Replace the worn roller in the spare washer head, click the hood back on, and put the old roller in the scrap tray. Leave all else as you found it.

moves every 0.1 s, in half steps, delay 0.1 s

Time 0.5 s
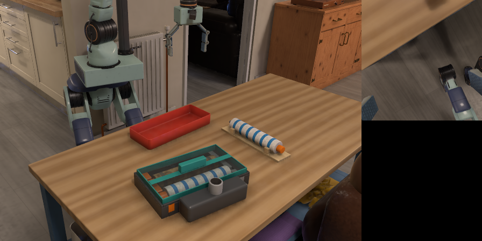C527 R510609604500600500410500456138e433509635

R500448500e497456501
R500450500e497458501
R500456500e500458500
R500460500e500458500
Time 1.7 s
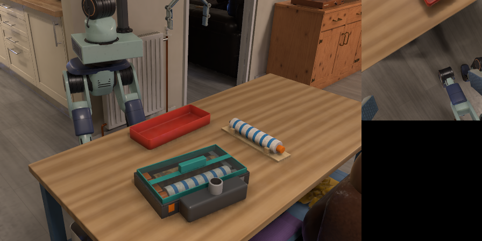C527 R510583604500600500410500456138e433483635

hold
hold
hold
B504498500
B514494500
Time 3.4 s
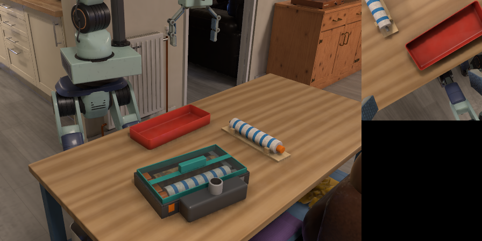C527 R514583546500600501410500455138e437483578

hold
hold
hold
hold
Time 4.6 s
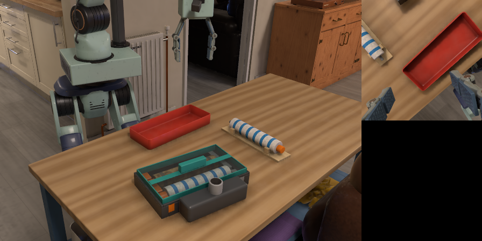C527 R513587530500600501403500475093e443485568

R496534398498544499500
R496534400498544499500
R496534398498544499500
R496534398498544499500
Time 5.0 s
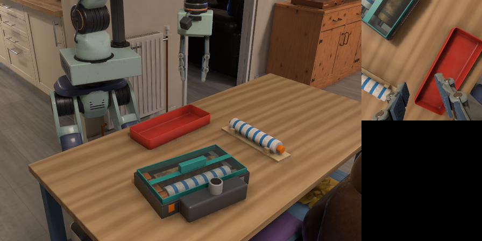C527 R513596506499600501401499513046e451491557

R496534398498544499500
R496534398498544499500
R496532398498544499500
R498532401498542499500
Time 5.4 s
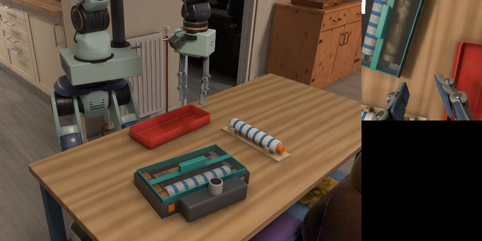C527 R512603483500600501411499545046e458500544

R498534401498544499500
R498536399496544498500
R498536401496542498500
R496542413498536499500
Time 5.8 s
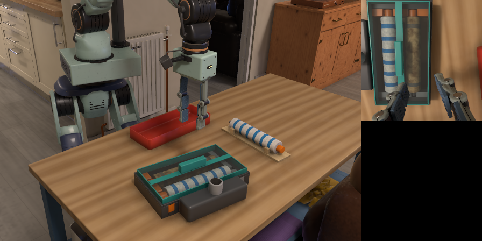C527 R512610462500600501430499571046e464515530

R497550431498530499500
R499552458498518499500
R501542483498506499500
R502524496
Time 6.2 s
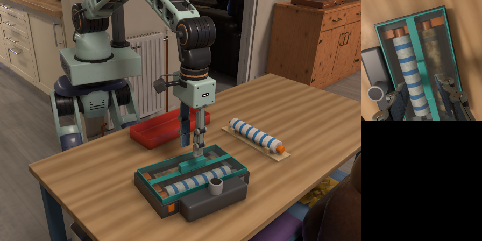C527 R511621447500600501447499585046e467531520

R502508501498500499500
hold
hold
hold
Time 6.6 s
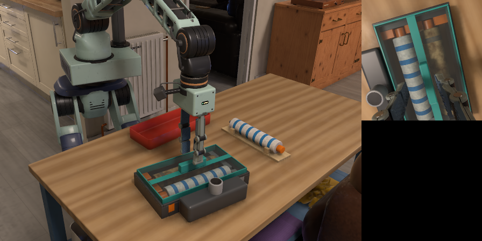C527 R511624446500600500448500585046e467532519

hold
R499500502
hold
hold
hold
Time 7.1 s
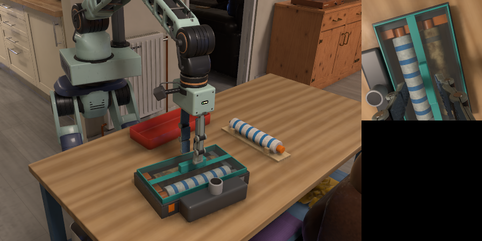C527 R511624447500600500448500585046e467531520

R503510512
R506522520
R505530518
R502532510
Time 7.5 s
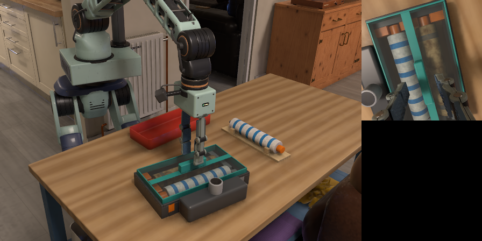C527 R512627449500600500448500585046e468530521

R501532503500502500500
R500528500
R500518500
hold
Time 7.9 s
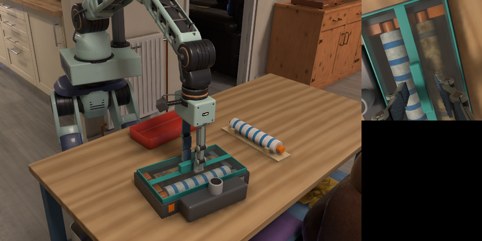C527 R512633450500600500448500586046e469532520

hold
R500498500500500500460
R500500500500500500460
R500500500500500500460
R500500500500500500461
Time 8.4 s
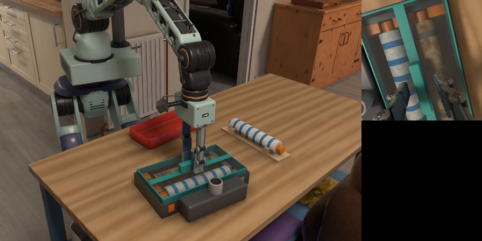C527 R512633450500600500448500586039e469532520

hold
hold
hold
hold
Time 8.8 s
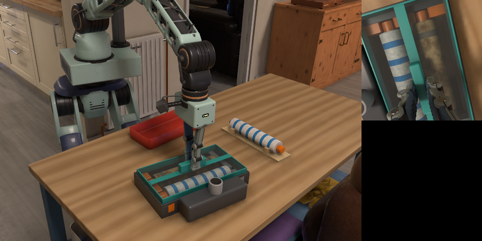C527 R512633450500600500448500586015e469532520

hold
hold
R498482499
R498464499
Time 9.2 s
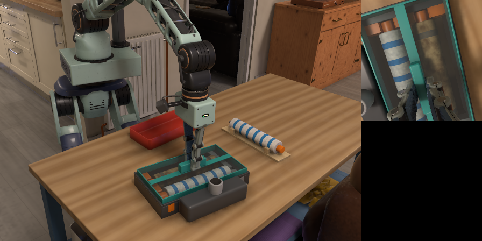C527 R512633450500600500448500586015e469532520

R500452500
R500460500
R500476500
hold
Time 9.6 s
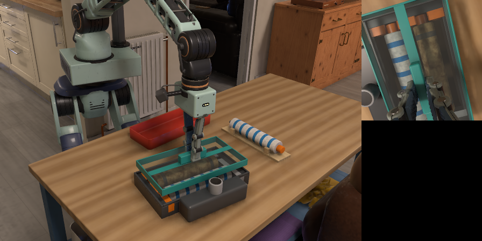C527 R512626450500600500448500586015e468529522

hold
hold
R495478502
R485460504500498500500
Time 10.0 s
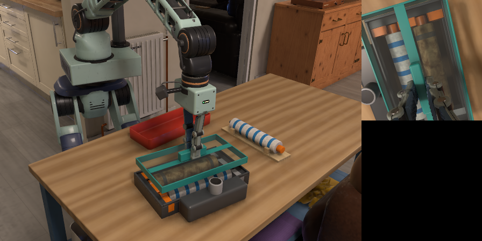C527 R512625450500600500448500586015e468529522

R454460510500494500500
R422478518500492500500
R400490524500492500500
R395494526502492501500
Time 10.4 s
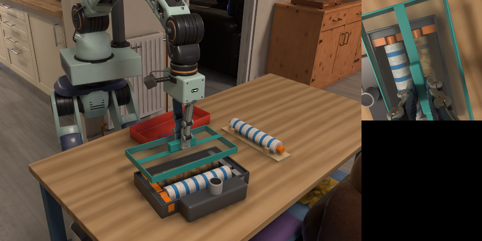C527 R503618452500600500445500584015e462519525

R395496526502490501500
R395498526501490503500
R393498525501492503500
R396500524501492503500
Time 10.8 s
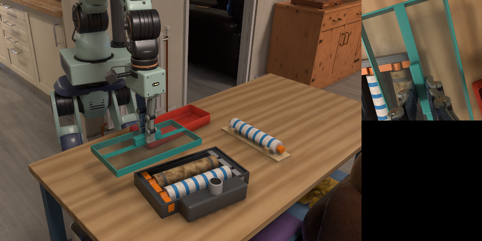C527 R479618458500600500439501580015e451506530

R396504524502490501500
R400512524502490501500
R422534518
R449558513499496502500
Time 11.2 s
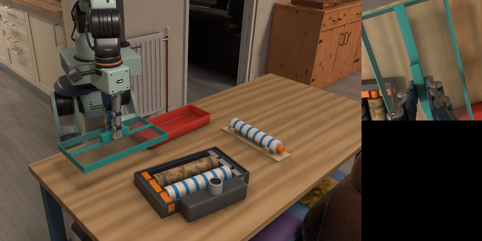C527 R457619463500600500434500575015e440500534

R476572505
R492574503
R500564500
R500550500
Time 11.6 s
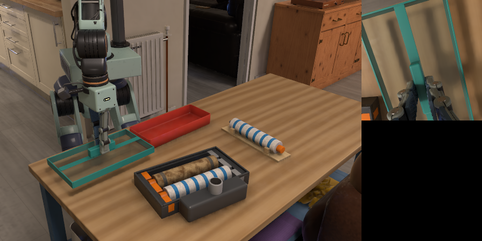C527 R450633465500600500433500574015e440504529

R500536500
R499526502
R500512500
R500508500
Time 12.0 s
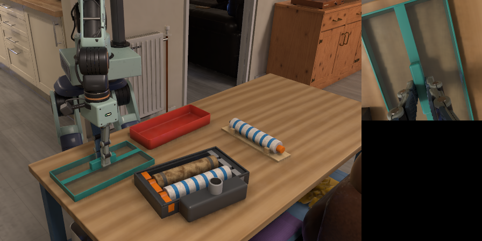C527 R450642465500600500433500574015e441508524

hold
hold
R500510500500500500521
hold
hold
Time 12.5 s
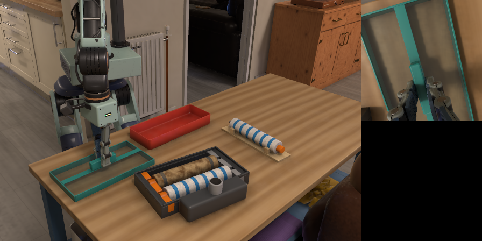C527 R450642465500600500432500574015e441508524

hold
hold
hold
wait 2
R500482500
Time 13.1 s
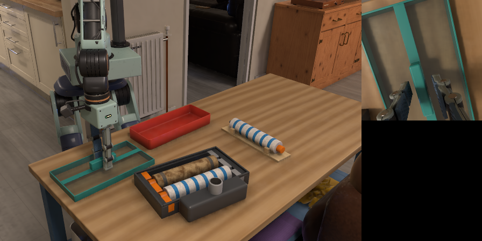C527 R450643465500600500432500574036e441509524

R500462500
R503440499e488472527
R510430498500502500510e490470533
R530430496500504500500e502476529
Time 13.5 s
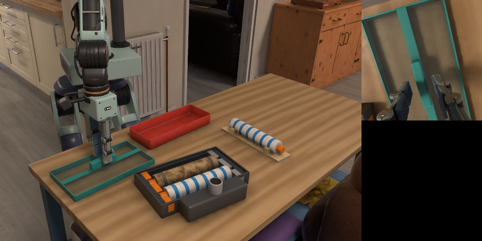C527 R450638465500600500432500574036e440505527

R553442493500504500500
R575466489502506501500
R591486487502508501500
R600498487500510500500
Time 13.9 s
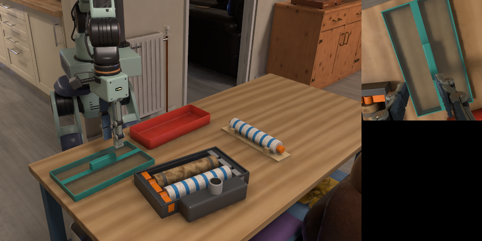C527 R460623463500600500435500576046e442502532

R600500487500510500500
R599500484499510497500
R599502484499508497500
R598500486500508500500
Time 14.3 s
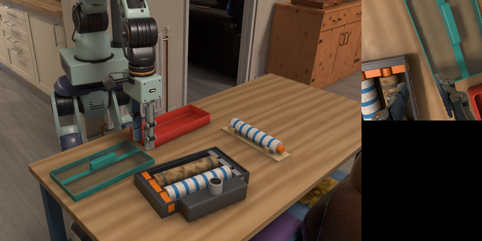C527 R482623460499600500441500581046e453508530

R595502487500510500500
R586512487499508497500
R570524489499506497500
R542534494
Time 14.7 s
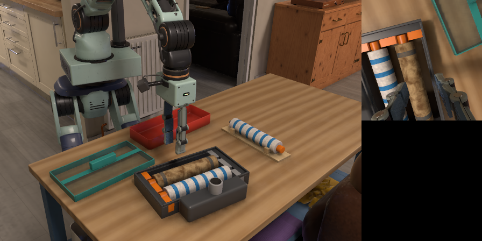C527 R502624457499600500446499584046e463518527

R518534499
R504522500
hold
hold
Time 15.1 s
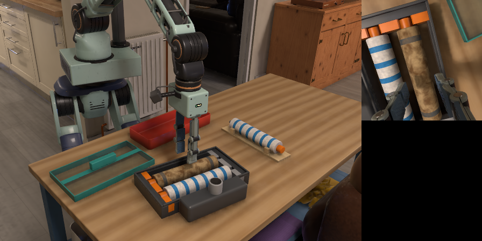C527 R508630457500600500448500585046e467523525

hold
R498514499
R499528497
R501536498
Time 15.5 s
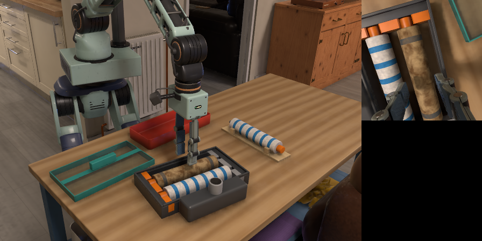C527 R508632457500600500447500585046e467524525

R501534498
R500532500
R498532499
R500530500
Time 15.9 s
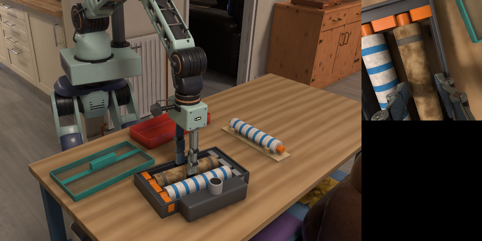C527 R508639456500600500447500585046e468527523

R500526500
R499516502
hold
hold
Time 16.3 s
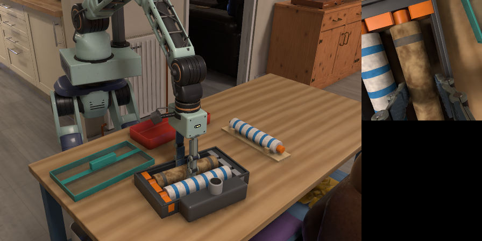C527 R508644456500600500447500585046e469530522

R500500500500500500485
hold
hold
hold
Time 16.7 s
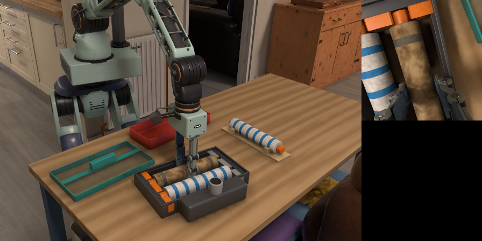C527 R508644456500600500447500585041e469530522

hold
hold
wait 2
R500482500
R500460500
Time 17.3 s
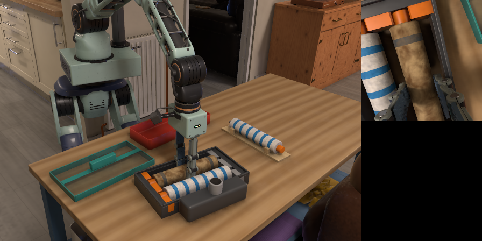C527 R508644456500600500447500585040e469530522

R500436500
R499424506
R503422523
R507432544500496500500
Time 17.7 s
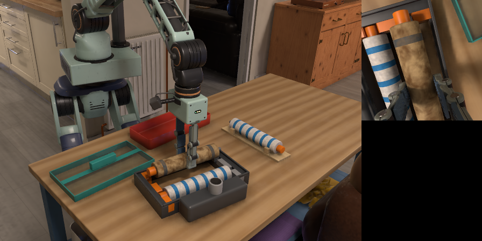C527 R508632457500600500447500585040e467524525

R511454570500492500500
R513476591502490501500
R514492602502490501500
R514498602501490503500
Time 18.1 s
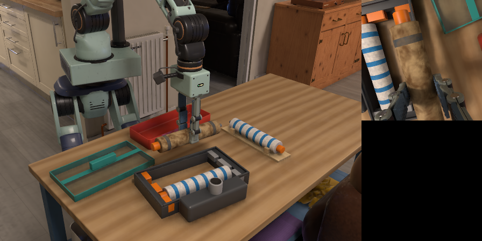C527 R510622471501600500443501582040e465511535

R514506598502492501500
R513518591502492501500
R510540568502494501500
R507558540502496501500
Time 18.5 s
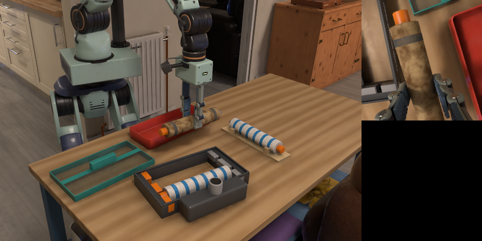C527 R512623492500600500438500578040e465503547

R502570516
R500570504
R500556500
R500540500
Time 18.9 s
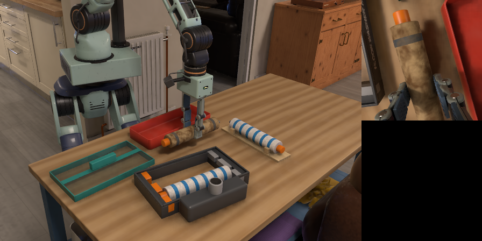C527 R513637497499600501437499577040e470508545

R500530500498500499500
R500524500
R500514500
hold
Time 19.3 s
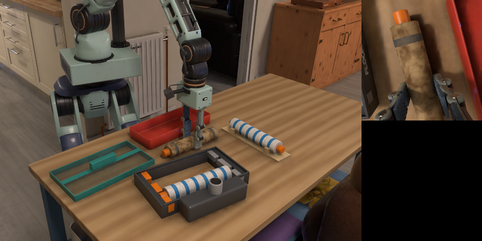C527 R513644497500600500437500577040e472511542

hold
R500506500500500500516
hold
hold
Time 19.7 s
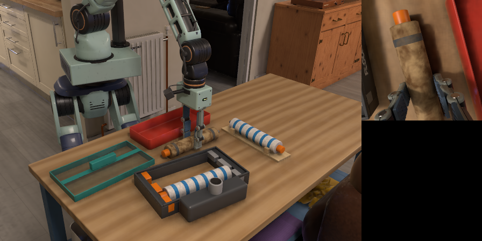C527 R513645497500600500437500577044e472511542

hold
hold
hold
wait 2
R500482500
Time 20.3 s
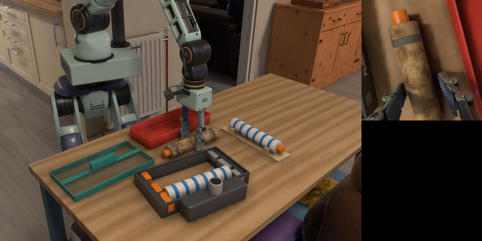C527 R513645497500600500437500577056e473512542

R500462500
R502440501e475470513
R505428502500496500508e471466516
R519426502500482500500e479474517
